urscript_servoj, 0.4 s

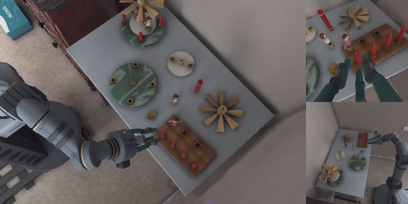R joints 53 24 19 95 35 64 41, 439 -524 99, 70 -17 -69, 13 -92 36, 30. Torso joints 510. Camera 323 -652 1051, 20 23 -95, 77 -63 0
servoj([0.9315, 0.4195, 0.3369, 1.6572, 0.6111, 1.1172, 0.7213])
rq_move(195)
set_torso([0.510])

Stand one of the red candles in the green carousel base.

servoj([0.9320, 0.4104, 0.3489, 1.6573, 0.6214, 1.1018, 0.7211])
